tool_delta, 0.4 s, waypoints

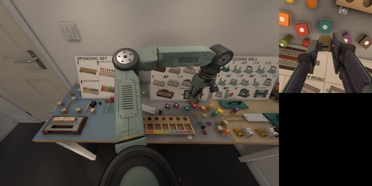R 313 407 367, 1 100 1, -98 1 -21, 23. Base. Head 0 46. Camera 539, 0 72 70, 100 0 0

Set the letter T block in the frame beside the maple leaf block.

R493647499499501471495 B500500500
